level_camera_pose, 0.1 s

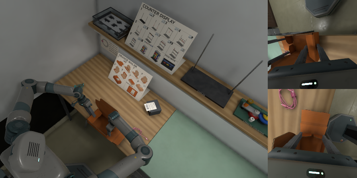R -15 1420 553, 0 100 1, -61 0 -79, 93. L -205 1421 683, 41 86 -31, -68 52 52, 42. Base. Camera 2308, 9 82 57, 99 -11 0
R496855388500600501439500421093 L449855421541586469432552552042 B500500500

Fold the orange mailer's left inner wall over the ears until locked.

R496856388500600500439500421093 L450855420540587470431550552042
